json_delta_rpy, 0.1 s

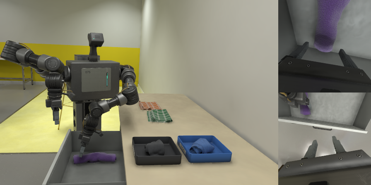R 483 -328 966, 0 0 -100, 100 0 0, 50. L 363 -166 703, -10 -27 -96, 94 -35 1, 102. Base. Camera 1662 -484 1385, -86 47 -22, 47 88 5

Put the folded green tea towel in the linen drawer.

{"left": {"position": {"x": 2.4, "y": 6.1, "z": 17.7}, "rotation": {"roll": 0.9, "pitch": -0.2, "yaw": 0.0}}}
